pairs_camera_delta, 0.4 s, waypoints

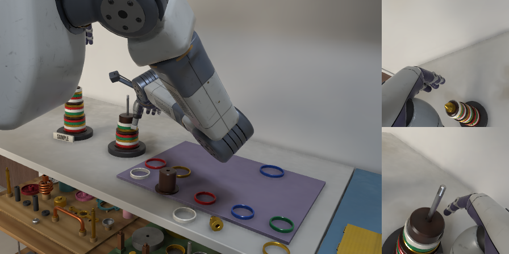R -171 -14 1150, -33 79 51, 18 -48 86, 86, tips 15 12 109, 21 95 125, 4 131 118, -15 128 112, -33 115 94. L -336 -260 1101, -7 94 32, -14 31 -94, 96, tips 15 12 123, 21 -106 124, 4 -106 125, -13 -107 122, -28 -104 102. Base. Camera 468, 7 -94 -32

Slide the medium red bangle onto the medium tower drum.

R: position x=+69 y=+91 z=-84 rotation rx=-0.2 ry=-8.7 rz=-3.9 grip=-1 thumb thumb_x=+0 thumb_y=+0 thumb_z=+0 index index_x=+0 index_y=+0 index_z=+0 middle middle_x=+0 middle_y=+0 middle_z=+0 ring ring_x=+0 ring_y=+0 ring_z=+1 little little_x=+0 little_y=+1 little_z=-1 | L: position x=+1 y=+0 z=+0 rotation rx=+0.0 ry=+0.0 rz=+0.1 | base forward=+0 left=+0 turn_left=+0.0
